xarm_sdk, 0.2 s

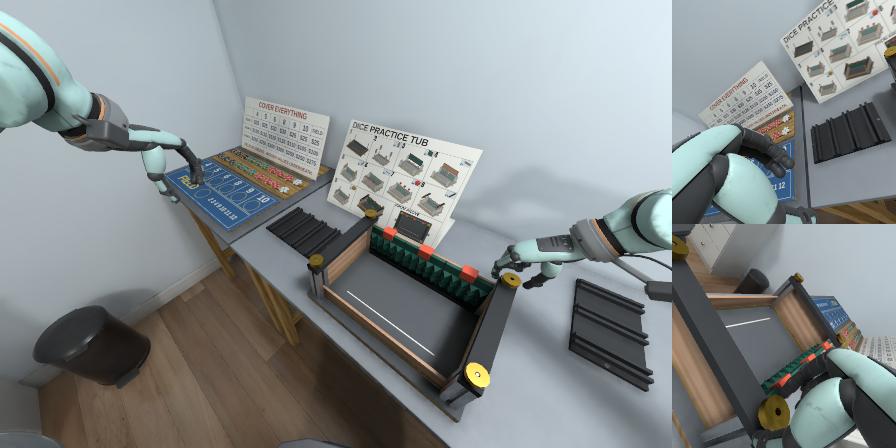R 467 -246 150, 2 0 -100, 25 97 0, 23, tips 13 15 104, 12 64 105, 5 36 60. L 430 331 322, 0 0 -100, -100 0 0, 40, tips 13 -13 105, 20 -65 106, 6 -66 106. Base. Camera 169 18 517, 72 17 -67, 20 -98 -3
right.set_servo_cartesian([467.1, -245.6, 149.8, 179.7, 1.2, 165.5])
right.set_gripper_position(241)
right.move_thumb(13.0, 14.6, 104.5)
right.move_index(12.4, 64.1, 105.3)
right.move_middle(5.3, 36.0, 59.7)
left.set_servo_cartesian([429.5, 331.2, 322.3, 180.0, -0.2, -90.1])
left.set_gripper_position(425)
left.move_thumb(12.8, -12.8, 104.8)
left.move_index(19.7, -65.4, 105.6)
left.move_middle(5.7, -66.1, 105.7)
base.move(0.0, 0.0, 0.0)

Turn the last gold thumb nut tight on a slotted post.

right.set_servo_cartesian([469.6, -236.5, 149.3, 180.1, 0.5, 165.5])
right.set_gripper_position(247)
right.move_thumb(13.1, 14.2, 104.5)
right.move_index(12.5, 64.4, 105.3)
right.move_middle(5.3, 36.1, 61.4)
left.set_servo_cartesian([429.6, 331.1, 322.3, 179.9, -0.2, -90.1])
left.set_gripper_position(428)
left.move_thumb(12.9, -12.6, 104.8)
left.move_index(19.7, -65.5, 105.5)
base.move(-0.2, -0.1, 0.0)
